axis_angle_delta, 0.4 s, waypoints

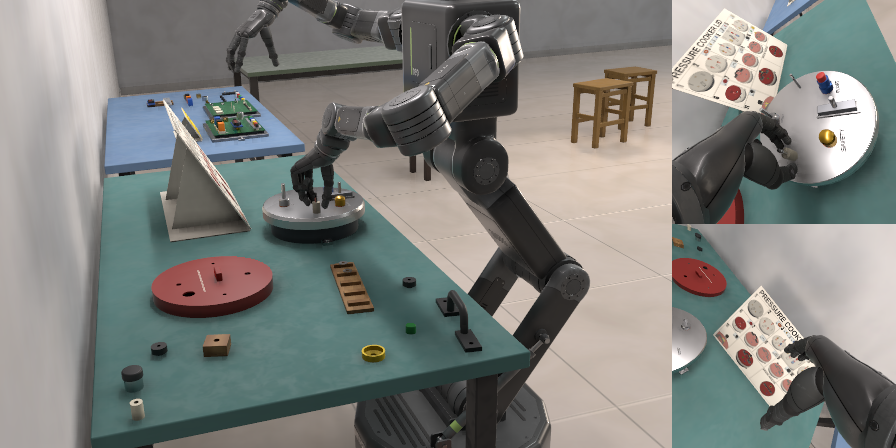R 393 -347 358, 0 0 -100, 94 34 0, 96, tips 15 -12 123, 21 106 124, 4 106 125, -13 107 122, -28 104 102. L 344 29 94, 0 0 -100, -51 86 0, 29, tips 15 -25 124, 24 -69 125, 6 -69 125, -10 -41 65, -21 -39 60. Base. Camera 719 1574 609, -24 -91 -34, -96 28 -5

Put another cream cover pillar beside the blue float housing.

right position: 0.0 0.0 0.0; rotation: -0.50 -0.86 0.05 0.1; thumb: 0.0 0.0 0.0; index: 0.0 0.0 0.0; middle: 0.0 0.0 0.0; ring: 0.0 0.0 0.0; little: 0.0 0.0 0.0
left position: 0.4 2.9 6.0; rotation: -0.88 -0.47 -0.07 0.4; thumb: 0.0 0.0 0.0; index: 0.0 0.0 0.0; middle: 0.0 0.0 0.0; ring: 0.0 0.1 0.1; little: 0.0 -0.1 0.0
base: 0.0 0.0 0.0
